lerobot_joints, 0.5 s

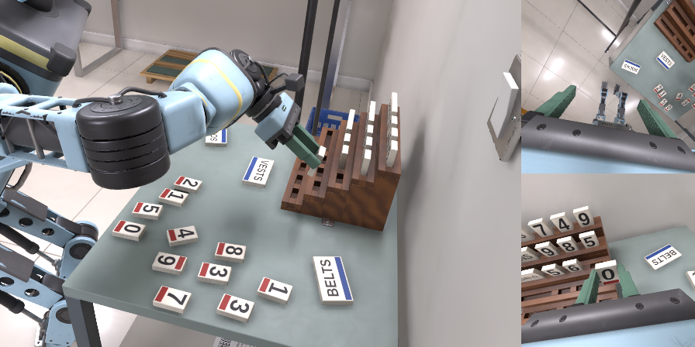R joints 142 46 -107 109 50 -83 -88, 639 -292 143, 70 -35 -62, -44 -90 1, 33. L joints 167 24 -94 73 -53 115 -125, 475 154 384, 0 0 -100, 0 -100 0, 110. Torso joints 330. Base. Camera 356 -959 594, 22 79 -58, 97 -21 8
{"right_j1.pos": 142.1, "right_j2.pos": 46.1, "right_j3.pos": -106.6, "right_j4.pos": 109.2, "right_j5.pos": 50.3, "right_j6.pos": -83.4, "right_j7.pos": -87.6, "right_grip.pos": 30, "left_j1.pos": 167.5, "left_j2.pos": 24.4, "left_j3.pos": -93.9, "left_j4.pos": 72.5, "left_j5.pos": -53.1, "left_j6.pos": 115.3, "left_j7.pos": -124.7, "left_grip.pos": 100, "t1.pos": 329.8, "forward.pos": 0.0, "left.pos": 0.0, "turn_left.pos": 0.0}

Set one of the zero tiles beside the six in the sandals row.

{"right_j1.pos": 136.5, "right_j2.pos": 39.3, "right_j3.pos": -111.2, "right_j4.pos": 102.0, "right_j5.pos": 29.5, "right_j6.pos": -80.7, "right_j7.pos": -79.0, "right_grip.pos": 0, "left_j1.pos": 167.3, "left_j2.pos": 24.5, "left_j3.pos": -93.9, "left_j4.pos": 72.7, "left_j5.pos": -53.1, "left_j6.pos": 115.2, "left_j7.pos": -124.6, "left_grip.pos": 100, "t1.pos": 330.8, "forward.pos": 0.0, "left.pos": -0.2, "turn_left.pos": 0.0}
